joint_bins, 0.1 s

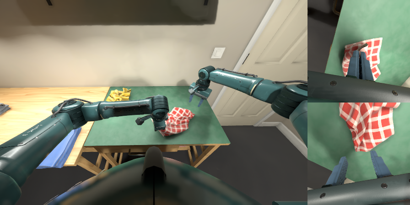R joints 81 36 -94 66 85 -77 -108, 578 -261 943, 3 -1 -100, 65 76 1, 50. L joints 66 13 -86 101 51 -94 6, 421 -15 937, 26 3 -96, 95 17 26, 3. Torso joints 480. Base. Head 0 45. Camera 111 0 1410, 71 0 -71, 0 -100 0

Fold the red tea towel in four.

130 128 126 128 130 128 128 115 130 128 130 129 130 126 128 0 123 128 128 128 128 128
